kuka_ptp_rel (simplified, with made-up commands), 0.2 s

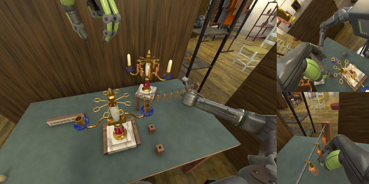R joints 37 66 -53 105 12 -77 150, 538 -463 68, 71 1 -71, 0 -100 0, 3, tips 15 34 124, 16 60 125, 7 44 70, -10 40 62, -21 40 56. L joints 124 16 -74 64 141 -99 -41, 382 1 507, 0 0 -100, 36 93 0, 36, tips 15 -21 124, 24 -72 125, 6 -73 125, -10 -40 66, -21 -39 60. Torso joints 345. Base. Head -15 42. Camera 103 -24 570, 72 -19 -67, -26 -97 0

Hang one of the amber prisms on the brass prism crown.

R: GRIP(0.0)
R: SET_index({index_x 0.4, index_y -0.9, index_z -0.9})
R: SET_middle({middle_x 0.0, middle_y 0.1, middle_z -1.7})
R: SET_ring({ring_x 0.0, ring_y 0.0, ring_z -1.3})
R: SET_little({little_x -0.4, little_y -0.5, little_z -1.0})
L: GRIP(36.5)
